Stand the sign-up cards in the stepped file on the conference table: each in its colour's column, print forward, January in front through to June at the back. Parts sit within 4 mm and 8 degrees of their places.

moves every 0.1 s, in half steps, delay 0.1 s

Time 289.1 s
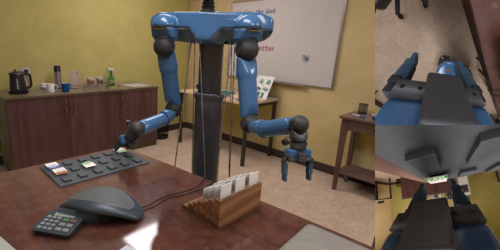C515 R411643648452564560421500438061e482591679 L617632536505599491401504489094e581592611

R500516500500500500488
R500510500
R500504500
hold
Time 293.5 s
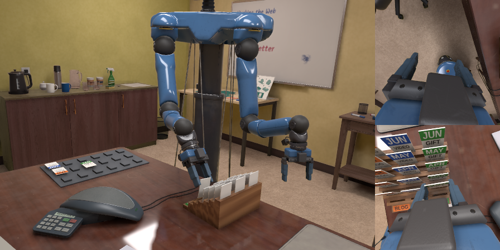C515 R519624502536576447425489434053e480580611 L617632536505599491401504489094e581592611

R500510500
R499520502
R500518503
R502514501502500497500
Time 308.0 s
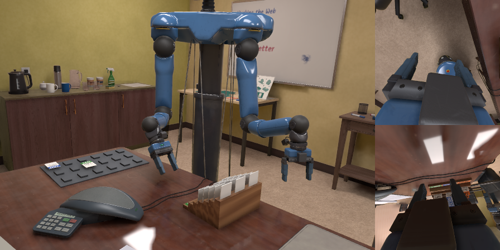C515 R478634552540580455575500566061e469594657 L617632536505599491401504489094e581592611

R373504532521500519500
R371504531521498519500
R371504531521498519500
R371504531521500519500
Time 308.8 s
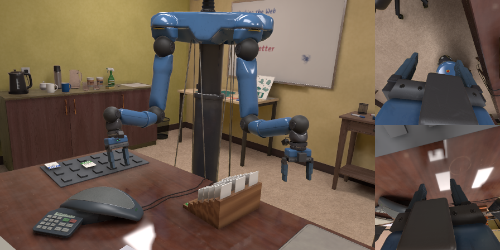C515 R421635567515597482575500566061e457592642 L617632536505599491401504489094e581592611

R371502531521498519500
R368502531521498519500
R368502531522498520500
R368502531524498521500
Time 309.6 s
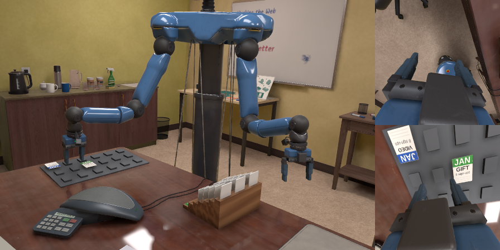C515 R363637582483597519575500566061e432579625 L617632536505599491401504489094e581592611

R384506528524498521500
R411514519514498514500
R440522511
R471520505
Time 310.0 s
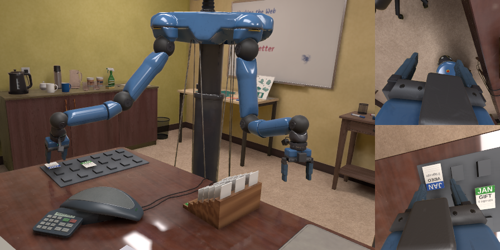C515 R343641587474591531575500566061e419568618 L617632536505599491401504489094e581592611

R493512499
R500506497
hold
hold
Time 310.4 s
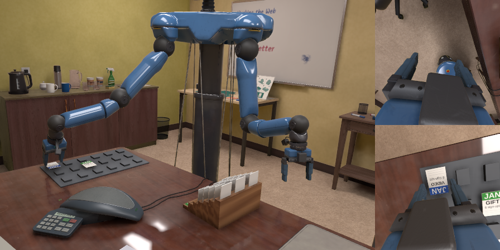C515 R342642587473591530575500566061e418567618 L617632536505599491401504489094e581592611

hold
R500506500
R500512500
R498518499
R498522499500500500488
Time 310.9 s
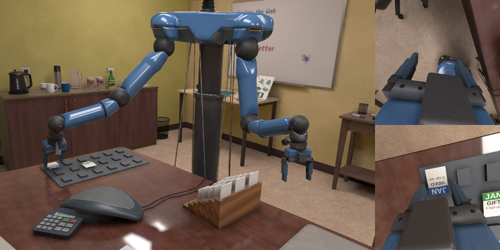C515 R342644587473591530575500566061e417565617 L617632536505599491401504489094e581592611

R500518500
R500510500
hold
hold
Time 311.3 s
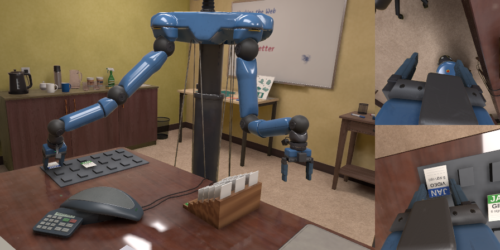C515 R342648587473591530575500566061e415563615 L617632536505599491401504489094e581592611

hold
hold
R500500500500500500495
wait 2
R500490500
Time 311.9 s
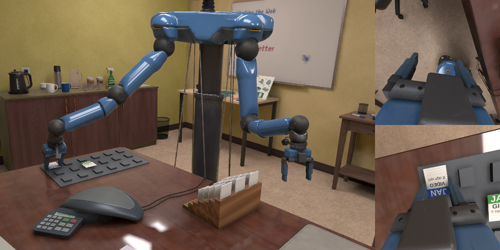C515 R342648587473591530575500566053e415563615 L617632536505599491401504489094e581592611

R504480498
R525474491495500496500
R548466484491498493500
R573468476484498488500
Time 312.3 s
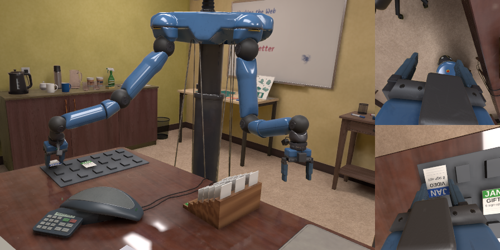C515 R346643585475593528575501566053e419567618 L617632536505599491401504489094e581592611

R600474464473498479500
R619480456468498472500
R626484454470498474500
R626486454473498476500
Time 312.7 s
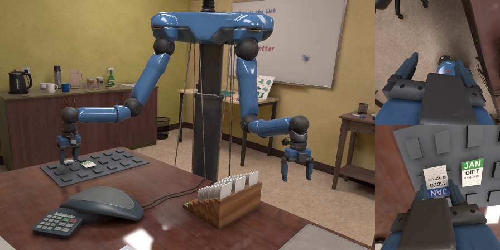C515 R368637577489599508574503567053e432579625 L617632536505599491401504489094e581592611

R626488454475498477500
R624488456476498479500
R624488456478500480500
R624488456476500481500
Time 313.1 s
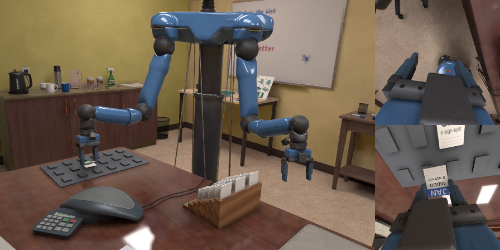C515 R399634566506599488574504568053e447588633 L617632536505599491401504489094e581592611

R626488457478498483500
R626488457479498481500
R624488456479498481500
R624488456481498482500
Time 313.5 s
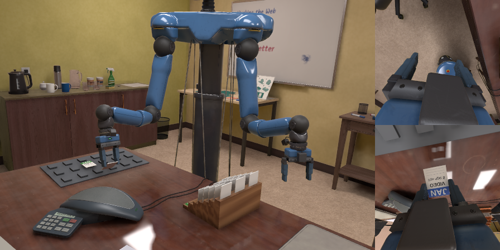C515 R426631557519594472573506568053e457591640 L617632536505599491401504489094e581592611

R624488456480500484500
R624488456478500483500
R623488457479498481500
R623488457479498481500
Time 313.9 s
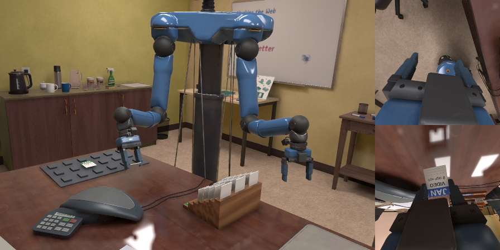C515 R453629548530586459573507568053e464593645 L617632536505599491401504489094e581592611

R624488456478500483500
R624486456478500483500
R623488457476498481500
R623488457476498481500
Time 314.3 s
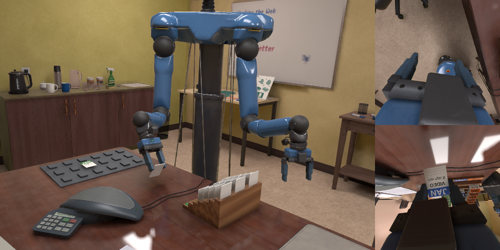C515 R480626538540574446574509567053e467593648 L617632536505599491401504489094e581592611

R624488456476498479500
R624488456473498476500
R623490454470498476500
R620492455472498478500
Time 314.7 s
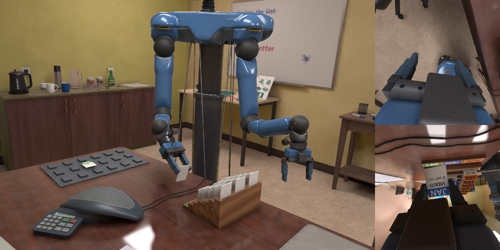C515 R504624530550558436574510567053e469593648 L617632536505599491401504489094e581592611

R614496455476498481500
R598506460483500486500
R572516467
R544520476498500496500
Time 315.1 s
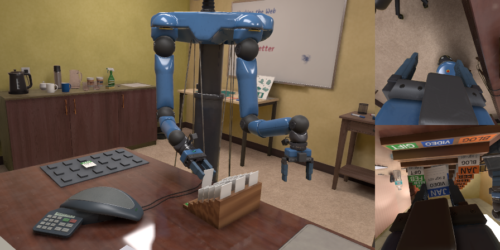C515 R527624521557541429575511566053e473592641 L617632536505599491401504489094e581592611

R520516488
R504510498500500500500
R499504502
hold
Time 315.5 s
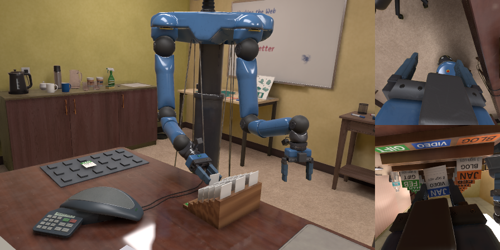C515 R530627518557540429575511566053e475591636 L617632536505599491401504489094e581592611

hold
hold
R500512500
R500520500
R502518501
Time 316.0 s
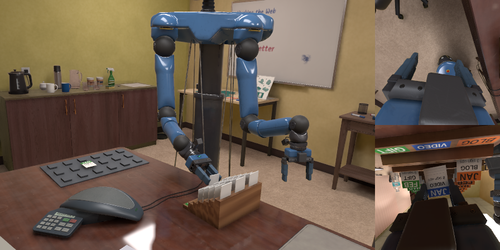C515 R530629518557540429575511566053e475591636 L617632536505599491401504489094e581592611

R503514502501500498500
R500516500505500494500
R497520498509500489500
R495520496509500489500
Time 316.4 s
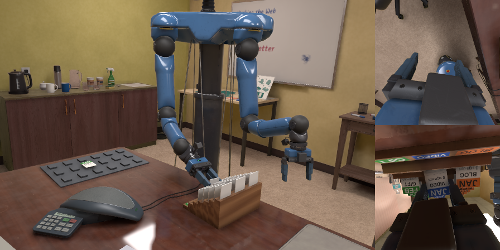C515 R530633518559540430575506566053e475591634 L617632536505599491401504489094e581592611

R497516498508500493500
R498510499
R499506502
hold
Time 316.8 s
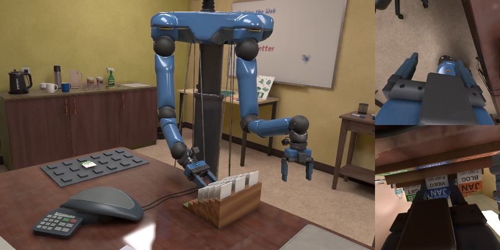C515 R530636518560541431575500566053e475590632 L617632536505599491401504489094e581592611

hold
R500502500500500500510
R500502500500500500508
hold
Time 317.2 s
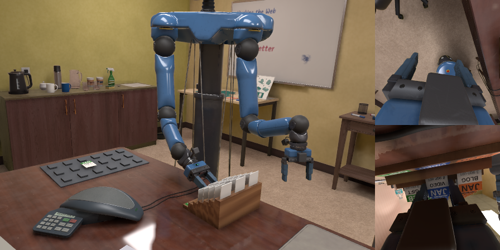C515 R530636518560540431575500566053e475590633 L617632536505599491401504489094e581592611

hold
hold
hold
hold
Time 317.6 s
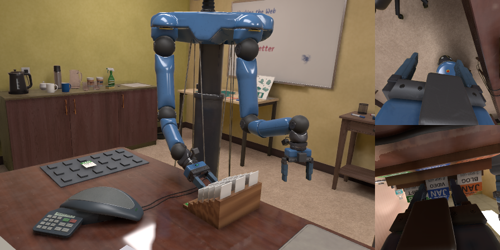C515 R530637518560540431575500566061e475590632 L617632536505599491401504489094e581592611

hold
hold
hold
R494494508
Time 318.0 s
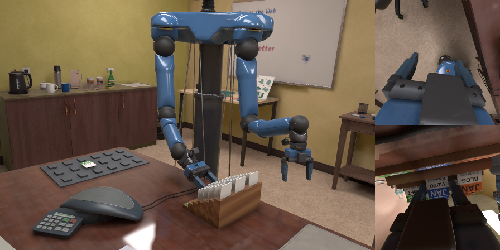C515 R530637518560540431575500566061e475590632 L617632536505599491401504489094e581592611

R482488519
R456482536502500501500
R427476550505500504500
R408480558508500506500
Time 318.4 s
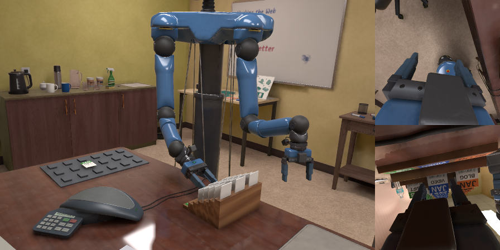C515 R523634523560542432575500566061e472593642 L617632536505599491401504489094e581592611

R397490559511498509500
R390496558511498509500
R390500558510500510500
R390502558508500509500
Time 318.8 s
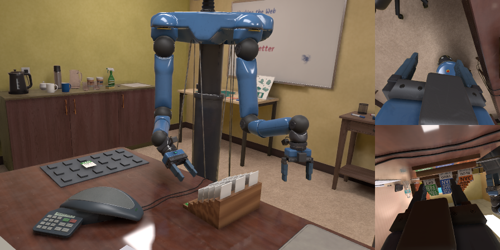C515 R503631535558549435575500567061e469594653 L617632536505599491401504489094e581592611

R388502557508500506500
R390502556508500506500
R390502556509500507500
R388504557509500507500
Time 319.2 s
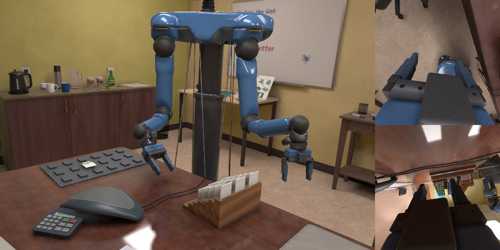C515 R475632549554557439575500566061e470594661 L617632536505599491401504489094e581592611

R387504556507500508500
R388504554507498508500
R388504554508498506500
R387504556508500506500
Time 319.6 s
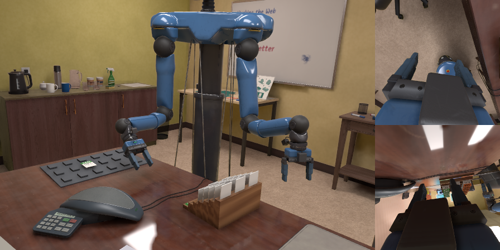C515 R451632562551563442574500567061e469594658 L617632536505599491401504489094e581592611

R387504556508500506500
R387506556508500506500
R387506556508500509500
R387506556508498509500
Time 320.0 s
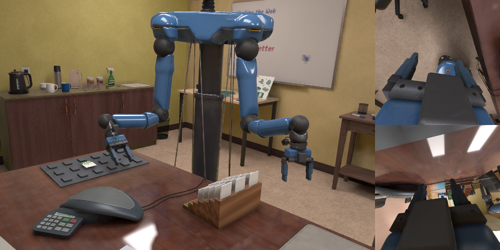C515 R426633574548568446575500566061e461594653 L617632536505599491401504489094e581592611

R385506555509498507500
R384508556511500509500
R386508557510500510500
R390510556510498510500
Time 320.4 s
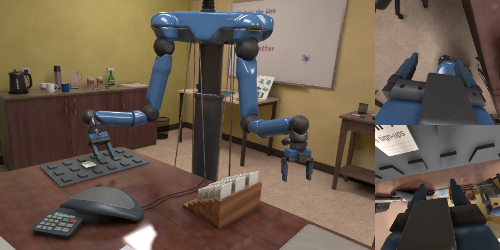C515 R404635585545574450574500567061e450592649 L617632536505599491401504489094e581592611

R399514550511498509500
R423520539
R449526526502500504500
R474522513
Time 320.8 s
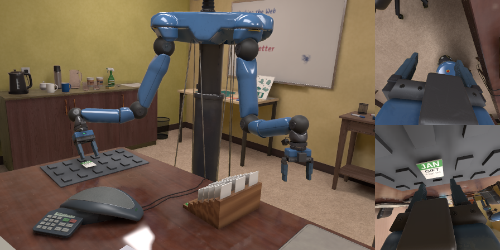C515 R383638596541579455574500567061e435587647 L617632536505599491401504489094e581592611

R492512504
R497504500
hold
R500500500
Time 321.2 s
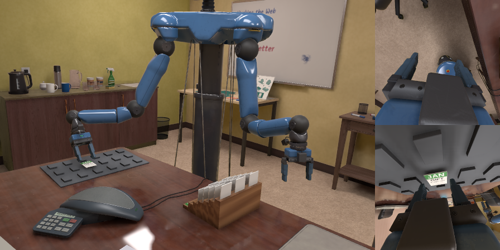C515 R380641598540580455574500567061e432586647 L617632536505599491401504489094e581592611

hold
hold
R500506500
R499512502
R499518502
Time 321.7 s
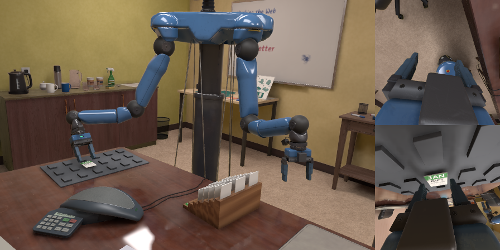C515 R380643598540580455574500567061e432586647 L617632536505599491401504489094e581592611

R500522500500500500488
R502518501
R502510501
hold
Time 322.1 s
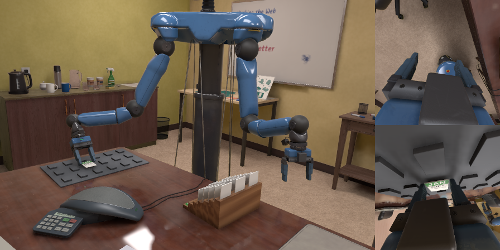C515 R380647598540580455574501567054e432585647 L617632536505599491401504489094e581592611

R500500500
hold
R500500500501500498495
hold
hold
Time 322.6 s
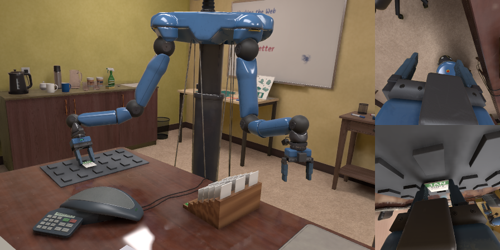C515 R380647598541580455574500567053e431585647 L617632536505599491401504489094e581592611

R500490500
R505478497498498503500
R528464481489484514500
R553456463480468525500
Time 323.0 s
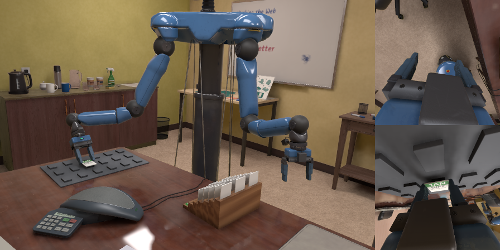C515 R381644597540580455572503569053e435587647 L617632536505599491401504489094e581592611

R573462450470452538500
R583474443462440544500
R592478435461438546500
R597480432461440546500
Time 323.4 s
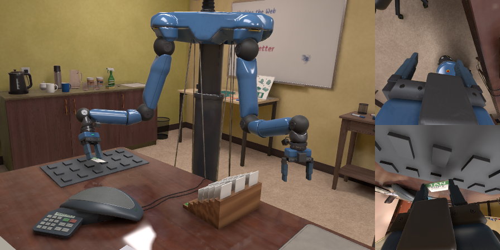C515 R398636586534580450535538586053e452592650 L617632536505599491401504489094e581592611

R601482430464446543500
R601482430467450538500
R603482431470452535500
R603482431470454535500
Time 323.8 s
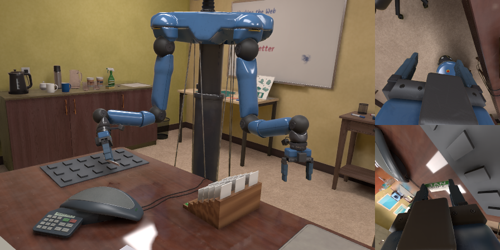C515 R420632570531577444484563576053e465594654 L617632536505599491401504489094e581592611

R604484429471456533500
R603484428472458532500
R601484430472458532500
R603486431472458532500
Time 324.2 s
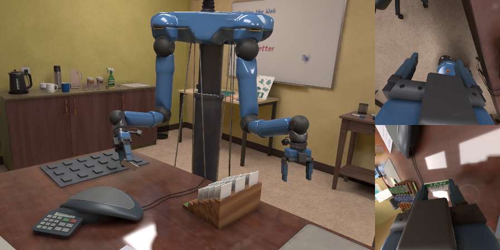C515 R440629557531573439449567554053e468594657 L617632536505599491401504489094e581592611

R604488429472458532500
R604488429474456533500
R604486429473454535500
R604486429470454535500
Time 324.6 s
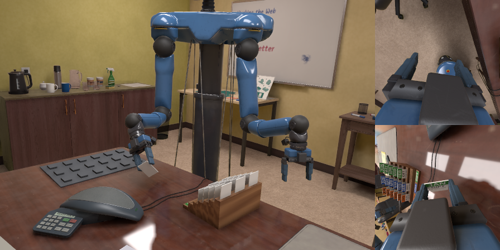C515 R466626540535568435418555514053e468594653 L617632536505599491401504489094e581592611

R604488429469452536500
R604490429469450539500
R605492428465444544500
R604494429464442545500
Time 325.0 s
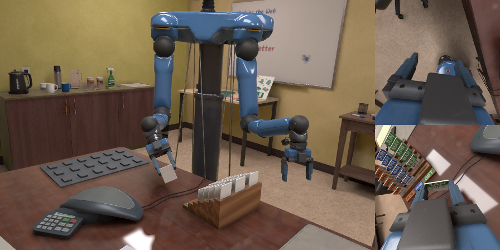C515 R487623526540563434408532475053e468593645 L617632536505599491401504489094e581592611

R599498433468446541500
R592504435473456535500
R571514446484474520500
R548522462
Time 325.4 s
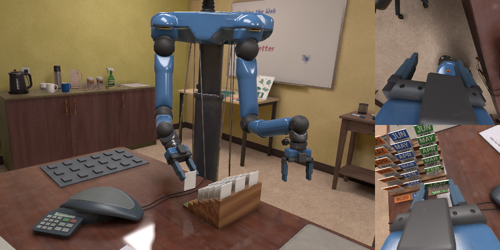C515 R511623510548560436424491435053e473588626 L617632536505599491401504489094e581592611

R523520480499498502500
R505512494
R498506499
hold
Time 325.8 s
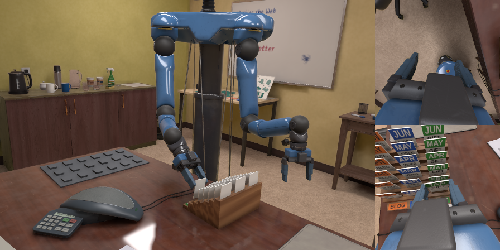C515 R516627506548560436426489434053e475586622 L617632536505599491401504489094e581592611

hold
hold
R500510500
R499520502
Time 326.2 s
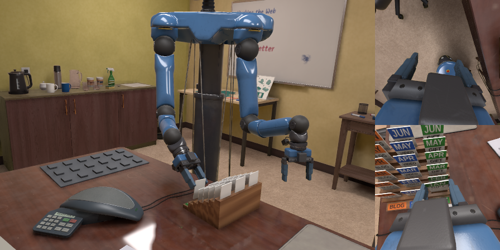C515 R515628506548560436426489434053e475586622 L617632536505599491401504489094e581592611

R499518502
R502514501501500498500
R500516500505500494500
R497518498509500489500
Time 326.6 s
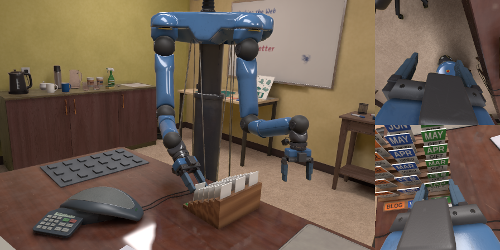C515 R515632506549560437425492434053e475586621 L617632536505599491401504489094e581592611

R495520496510500490500
R497516498508502493500
R498510499
R500506500
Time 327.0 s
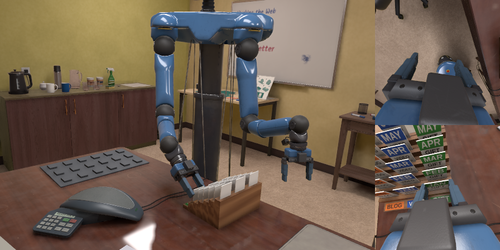C515 R515636505552561440425500434053e474585619 L617632536505599491401504489094e581592611

hold
R500500500500500500500
hold
hold
R500500500500500500510
R500500500500500500508
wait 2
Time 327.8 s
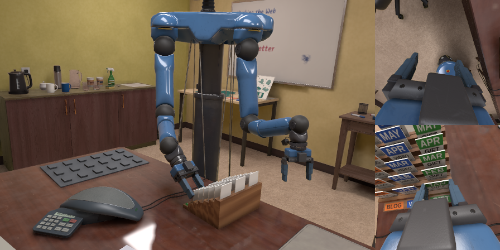C515 R515636505552561440425500434053e474585618 L617632536505599491401504489094e581592611

hold
hold
hold
hold
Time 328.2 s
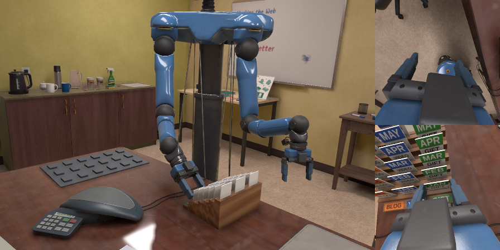C515 R515636505552561440425500434061e474585618 L617632536505599491401504489094e581592611

R494496508
R486488514
R476468527
R467444538500500500533
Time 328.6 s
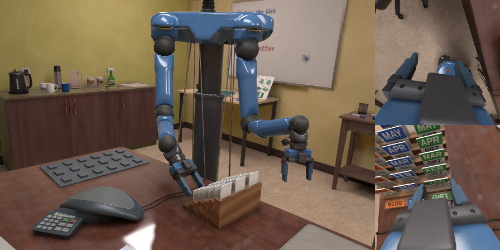C515 R512633509552561440425500434061e473587623 L617632536505599491401504489094e581592611

R465430541
R469426536
R475436529
R481452521
